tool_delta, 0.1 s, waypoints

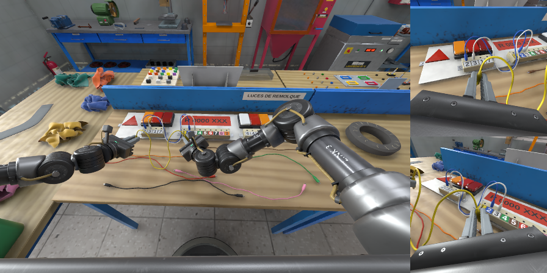R -86 516 444, -43 33 84, 78 -32 53, 10. L -320 513 438, 28 48 83, 91 16 -39, 10. Base. Head 0 49. Camera 620, 0 75 66, 100 0 0

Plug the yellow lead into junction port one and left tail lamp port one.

R511516558471515535490 L528510564514526482490 B500500500 E501501
